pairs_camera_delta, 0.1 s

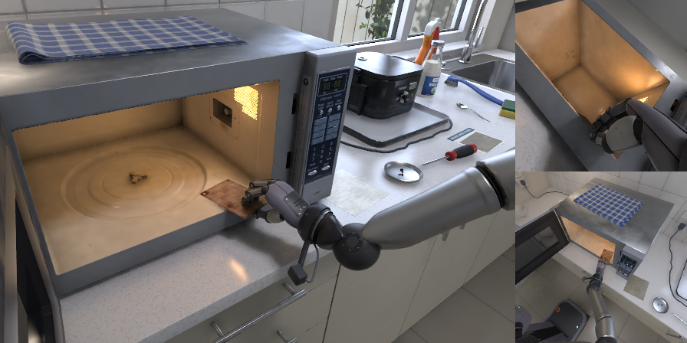R -14 62 690, -65 19 74, -40 -91 -11, 2, tips 13 34 103, 17 48 104, 3 49 105, -10 47 102. Camera 472, 5 -85 -52

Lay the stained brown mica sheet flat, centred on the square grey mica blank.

position x=+3 y=-12 z=-11 rotation rx=-0.2 ry=+0.1 rz=-0.1 grip=-2 thumb thumb_x=+0 thumb_y=+5 thumb_z=-1 index index_x=+0 index_y=-4 index_z=-2 middle middle_x=+0 middle_y=-3 middle_z=-1 ring ring_x=+0 ring_y=-1 ring_z=+0
